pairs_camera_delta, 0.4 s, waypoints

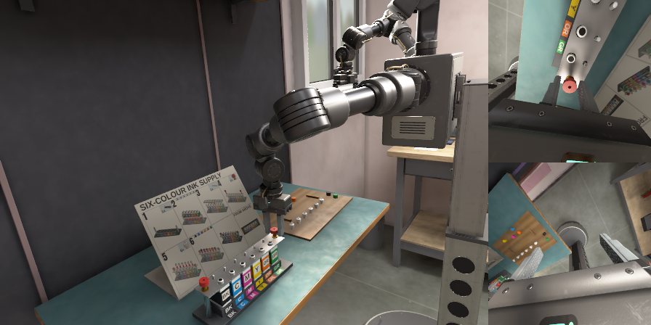R 496 -309 1487, 10 95 29, 89 -22 41, 110. L 95 214 957, 10 95 28, -83 -8 56, 34. Base. Camera 606, -10 -95 -28

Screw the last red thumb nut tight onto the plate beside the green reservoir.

R: position x=+0 y=+0 z=+0 | L: position x=-1 y=+0 z=-1 rotation rx=-5.7 ry=-55.2 rz=-16.3 | base forward=+0 left=+0 turn_left=+0.0
